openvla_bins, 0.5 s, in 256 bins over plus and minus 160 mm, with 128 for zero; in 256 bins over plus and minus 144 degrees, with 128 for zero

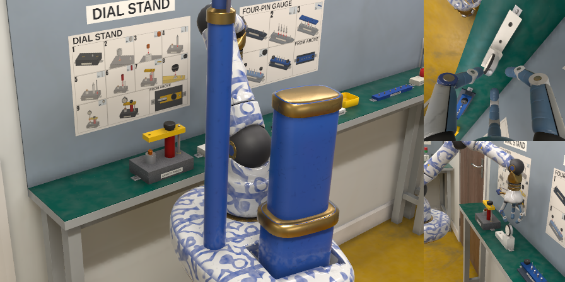R 63 -125 2049, -2 91 42, -63 -34 70, 46, tips 0 -31 146, 27 15 146, -27 16 146. Base. Camera 895, 2 -91 -42

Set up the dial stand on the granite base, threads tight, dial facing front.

129 146 135 128 127 128 83 128 128 128 128 128 128 128 128 128 128 128 128
